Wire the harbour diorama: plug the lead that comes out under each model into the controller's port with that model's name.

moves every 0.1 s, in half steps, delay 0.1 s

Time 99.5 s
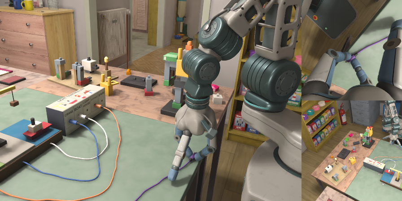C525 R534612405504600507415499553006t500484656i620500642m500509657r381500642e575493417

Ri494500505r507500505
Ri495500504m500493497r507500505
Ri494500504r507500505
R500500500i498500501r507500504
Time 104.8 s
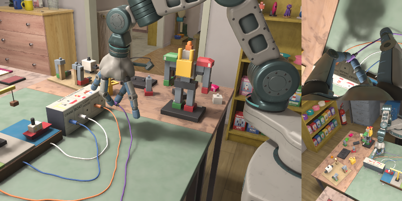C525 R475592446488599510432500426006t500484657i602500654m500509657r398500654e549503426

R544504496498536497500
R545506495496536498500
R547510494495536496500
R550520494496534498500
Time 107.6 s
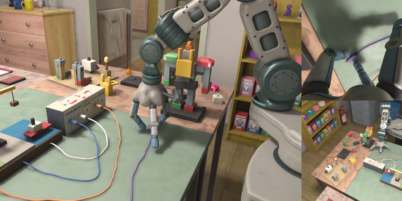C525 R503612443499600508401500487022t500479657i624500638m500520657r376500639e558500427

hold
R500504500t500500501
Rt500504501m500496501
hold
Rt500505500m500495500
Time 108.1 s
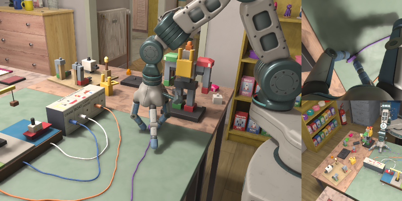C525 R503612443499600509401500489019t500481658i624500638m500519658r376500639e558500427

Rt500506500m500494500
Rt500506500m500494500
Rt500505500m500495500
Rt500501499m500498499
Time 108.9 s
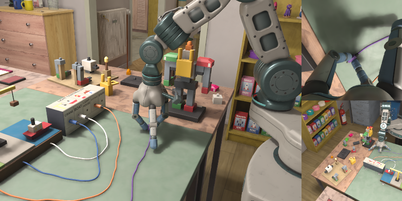C525 R503612443498600509401499489006t500487657i621500641m500512657r379500641e558500427

Ri493500505r507500505
Ri493500505r507500505
hold
Ri493500504r507500505
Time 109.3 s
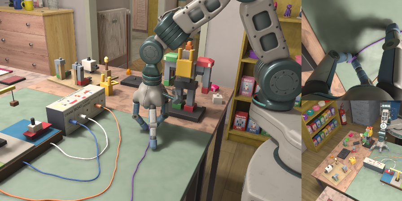C525 R503612443498600509401499489006t500487657i612500648m500512657r387500647e558500427

hold
R502500499i494500503m500493497r505500503
R502498499i496500502r501500500
R500494500
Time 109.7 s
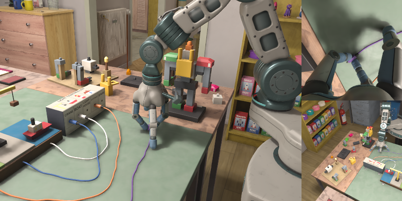C525 R503612443499600508401500488006t500487657i606500651m500512657r394500652e558500427

R500488500t500504498i499500501r501500500
R500482500
R490468502500494500500
R473450504502484499500i501500499
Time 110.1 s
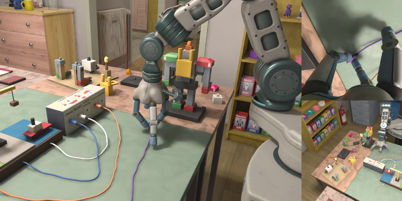C525 R503609443499600508401500488006t500487657i605500652m500512658r395500652e559500427

R456440507503476500500
R444436507503470500500
R441446510503466500500i501500500r499500499
R442460509503464500500
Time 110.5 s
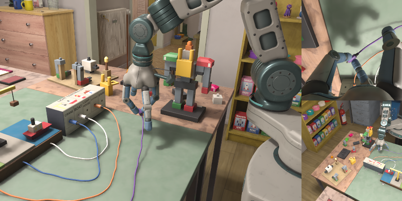C525 R493596444497599509405500469006t500487657i606500651m500512658r395500652e559499426

R444474507504464502500
R447486508504464502500
R447494508505464504500
R450498508505464504500
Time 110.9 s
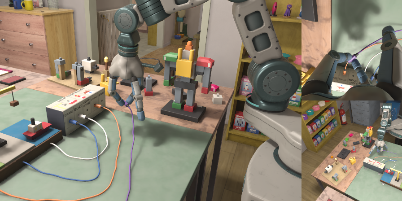C525 R481591446493599510416500445006t500487657i606500651m500512658r394500651e553501426

R450498508505466504500
R450500508505466504500
R451502507503464505500
R451502507503464505500
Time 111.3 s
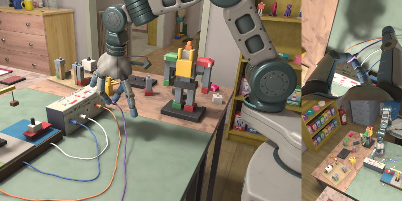C525 R470591448488599511434500425006t500487657i606500651m500512658r394500651e546504426

R451502510503466505500
R450506506502466503500e472526512
R459516507501474502500
R474532508498484501500
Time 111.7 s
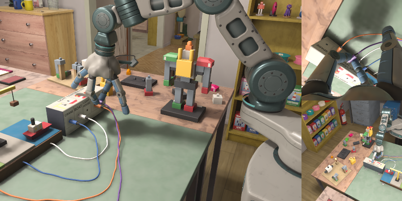C525 R460592449483598509455501411006t500487657i606500651m500512658r394500651e540508428

R483538504497494500500
R491532504499498498500
R496520501
hold
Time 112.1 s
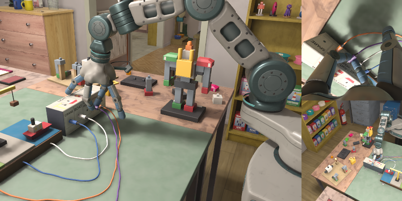C525 R457598451483598508459500409006t500487657i606500651m500512658r391500649e535512430

Rr501500501
hold
hold
R500508500498500494500
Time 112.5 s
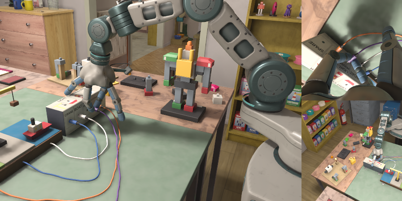C525 R456599451483598508459500409006t500487657i606500651m500512658r388500647e534513430

R498514501497500492500
R498516501496500491500
R501516502496500491500
R503514500r505500503
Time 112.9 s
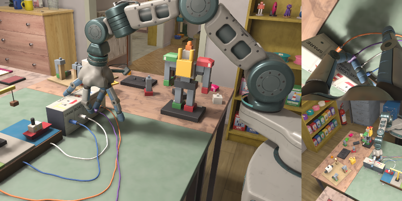C525 R456601451486599506459500409006t500487657i606500651m500512658r385500645e532514430

R502514499
Rr505500504
Rm500493496r504500503
hold
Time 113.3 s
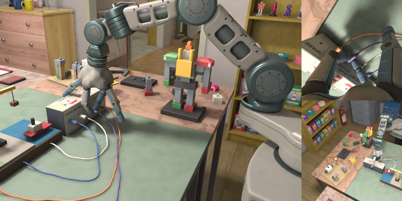C525 R456602451487599506459500409006t500487657i606500651m500512658r382500643e531515430

R503506500
Rm500491496
R497508502497506495500i499500500
R492510503497512495500
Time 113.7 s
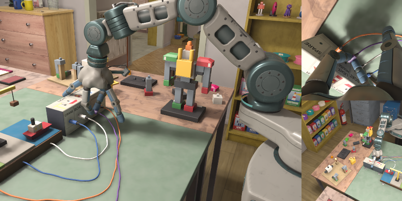C525 R456602451487599506459500409006t500487657i606500651m500512657r382500643e531515430

R492508503498512494500
R493504505498508494500
R493502505497504492500
R495500506494502492500
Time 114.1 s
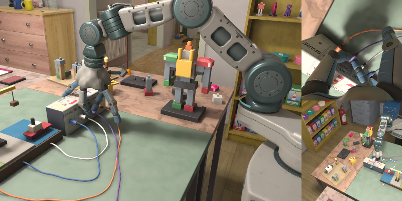C525 R454602451489599506453500412006t500487657i605500652m500512657r384500644e528517430

R493498507493494490500
R494498509494486487500
R494500509495482489500t500505498m500492496r504500503
R495500506496484491500
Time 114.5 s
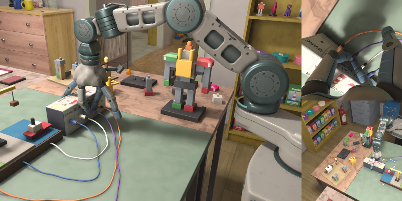C525 R453602452497600501459500409006t500487657i605500651m500512657r385500645e524521431

R495500503499496498500
R496504498503510505500r504500503
R497502500
R498502501502504503500
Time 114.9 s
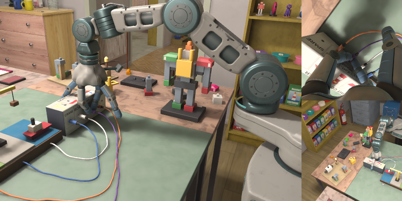C525 R453602452497600501460500408006t500487658i605500651m500512657r386500646e523522432

Rr505500504
hold
hold
R497500502i502500499r507500505
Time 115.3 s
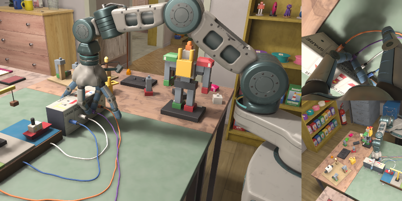C525 R453602452496600502460500409006t500487658i605500651m500512658r385500646e523521431

Rt500504498i503500499m500494496r504500503
Rt500501499i501500500m500498499r501500501
Rt500499500i498500501m500501500r499500500
Rt500497500m500503500
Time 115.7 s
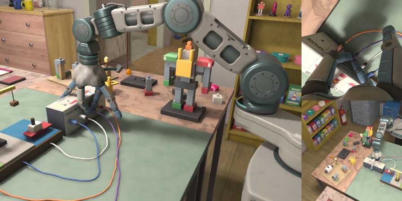C525 R453602452496600502459500409007t500487657i607500651m500512657r384500645e523521431

Rt500495500m500505500
Rt500494500i509500494m500506500r497500497
Rt500497500i513500491m500504500r495500496
Ri513500491r494500495
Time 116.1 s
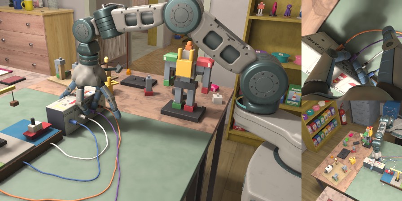C525 R453602452496600502459500409017t500481657i609500649m500517657r382500644e523521431

Ri510500493r494500495
R503502498504500509500i507500494
R508504497508500519500i505500496r498500498
R510506498509500523500
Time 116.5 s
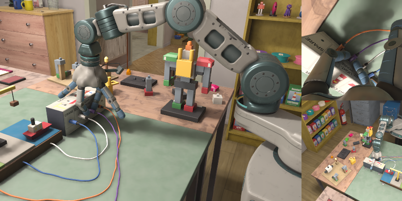C525 R453603452492600504459500409018t500481657i622500640m500519657r376500639e524520431

R508506497508500521500
R503506498506500513500i501500499
R502500499503500505500
hold
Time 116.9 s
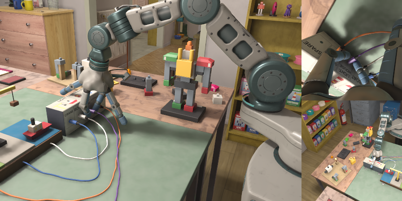C525 R454604452480597509459500409018t500481657i623500639m500519657r376500638e533514430

Rt500505500m500495500
hold
Rt500505500m500495500
Rt500505500m500495500
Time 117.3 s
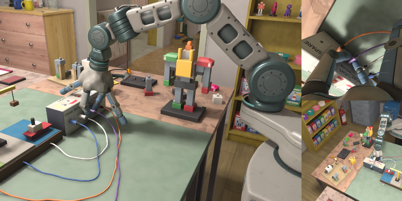C525 R454603452479597509459500409011t500485658i624500638m500515658r376500638e533514430

Rt500504498m500493497
Rt500513492i497500502m500479487r505500504
Rt500521485i494500505m500467475r507500506
Rt500523484i493500506m500465473
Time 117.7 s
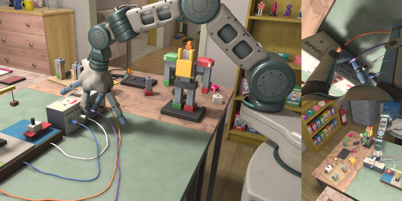C525 R454604452480597509459500409006t500487657i622500640m500513657r378500640e533514430

Rt500523485i493500505r507500505
R498498501i493500505r507500505
R497498502i493500505r507500505
R493500505499500498500i493500505r507500505
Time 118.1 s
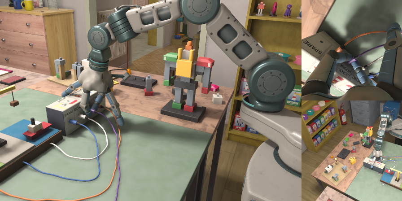C525 R454604452480597509459500409005t500488656i614500646m500512657r385500645e533514430

R489500505498500497500i493500505r507500505
R487500506498500497500i493500504r507500505
R486502508i493500504r507500505
R484504509i493500504r507500505
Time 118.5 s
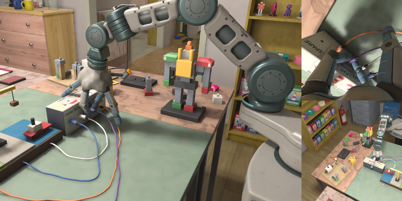C525 R453603452482598508459500409005t500488656i606500652m500512657r387500647e531515430

R481504508501500502500i493500503
R481504508505500507500
R487504506505500511500r507500505
R487502506504500512500
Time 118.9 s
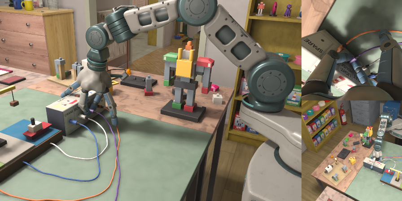C525 R452604453479597510459500409005t500488656i598500655m500512657r388500648e531516430

R487502506504502509500
R491500504503502505500i500500501r504500503
R497500502500500500500
R500498500499500498500
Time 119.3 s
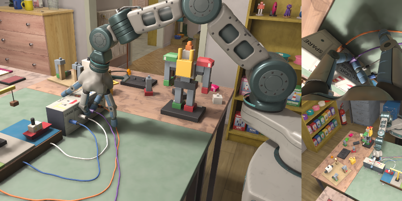C525 R453604452476596511459500409005t500488656i598500656m500512657r387500648e533514430

R503498498499500498500
R503498498
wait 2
R502498499
R500498500i501500499r502500501
Rt500516490i508500496m500475482r499500499
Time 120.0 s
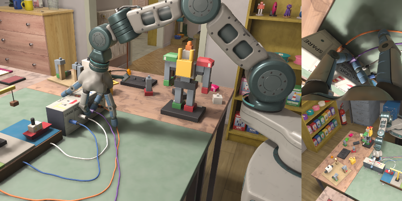C525 R453604452477597510459500409005t500488656i598500656m500512657r387500647e533514430

Rt500503497i518500489m500493494r492500494
Rt500493501i519500488m500506500r495500496
Rt500492502i514500490m500508501r494500495
Rt500492502i510500492m500508502r495500495
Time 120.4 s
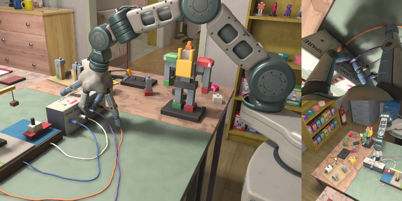C525 R453604452477597510459500409012t500484656i614500646m500515656r381500643e533514430

Rt500496501i508500493m500505501r495500495
Rt500499500m500502500
hold
R504490499t500501500m500499500
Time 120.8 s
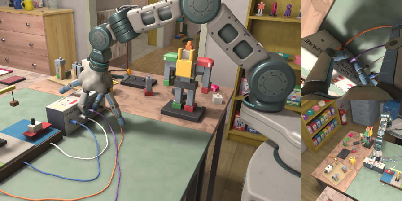C525 R453604452477597510459500409023t500479658i623500639m500521657r376500638e533514430

R509478496499502498500
R524460488498504497500
R538446485497506492500t500494500m500506500
R559440490495510489500t500482500m500518500
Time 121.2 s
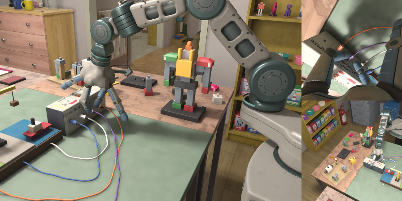C525 R456598451478597510457500409022t500479658i624500638m500521657r376500638e536511429

R573440500492512486500t500482500m500518500
R581446519492510486500
R583450532492508486500
R584454539492506486500
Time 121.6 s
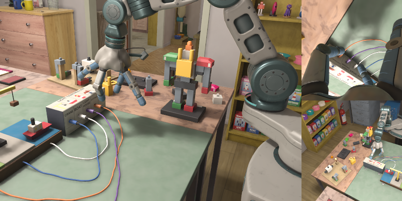C525 R472586452488599507451500413058t500461658i624500638m500538658r376500638e546504429

R583456542492504486500e548490523
R576460539492504486500
R566466535492504489500
R546476524494504492500
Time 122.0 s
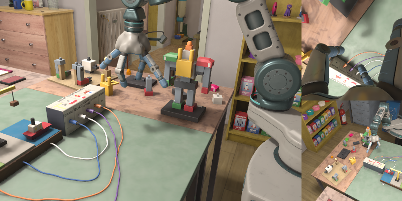C525 R489577460497600502448500415060t500460658i624500638m500539658r376500638e556501433

R529484517
R513492508
hold
hold
